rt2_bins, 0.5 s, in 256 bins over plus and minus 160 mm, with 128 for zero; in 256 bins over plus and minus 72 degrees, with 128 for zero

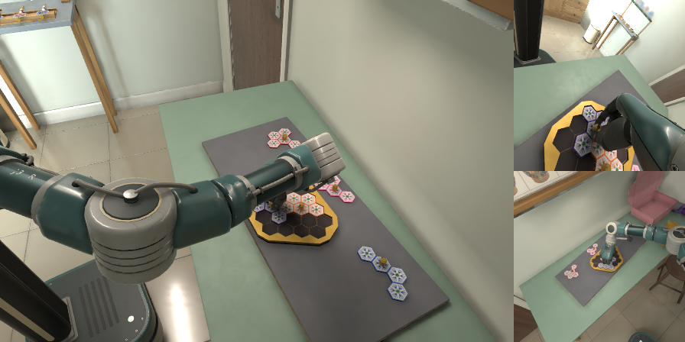R 555 -313 42, 3 -3 -100, -19 98 -4, 2, tips 14 35 125, 16 60 125, 7 44 71, -10 41 63, -21 40 56. Camera 281 -701 636, 36 59 -72, 86 -52 0

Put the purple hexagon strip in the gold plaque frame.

0 128 128 123 127 129 129 254 128 127 129 128 129 128 128 128 128 128 128 128 128 128 128
